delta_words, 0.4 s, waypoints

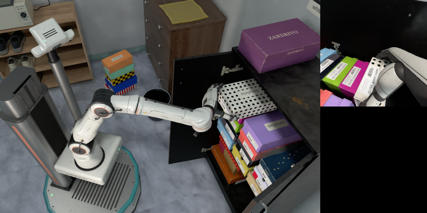R 342 995 835, 85 44 28, -32 1 95, 136, tips 22 -25 169, 30 159 170, 6 158 172, -17 164 163, -40 150 144. Base. Camera 1870, 0 77 64, 100 0 0

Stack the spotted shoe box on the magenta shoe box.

R left 2 near 1 tipaway 0t493531506i501480506m500490502r501487505l500502499 B500500500
